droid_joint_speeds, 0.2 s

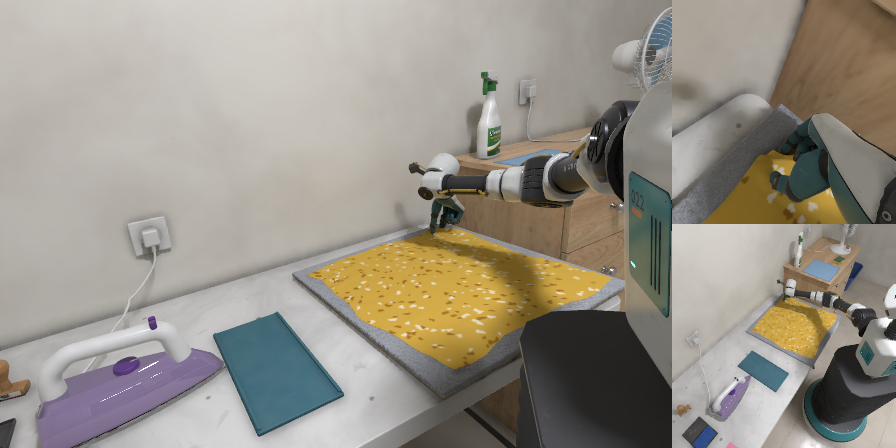R joints 14 67 56 40 -71 98, 327 -807 38, 29 5 -96, -45 -87 -19, 15, tips 15 26 124, 15 70 125, 6 44 74, -10 40 66, -21 39 60. Torso joints 241. Camera 255 386 491, 30 -90 -33, -95 -28 -9

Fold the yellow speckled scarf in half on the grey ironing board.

[0.29, -0.20, -0.09, -0.45, -0.26, 0.45, 0.81, 0.000, -0.005, 0.000, 0.002, 0.006, 0.005, 0.000, 0.000, 0.000, 0.000, 0.000, 0.000, 0.000, 0.000, 0.000, 0.000]
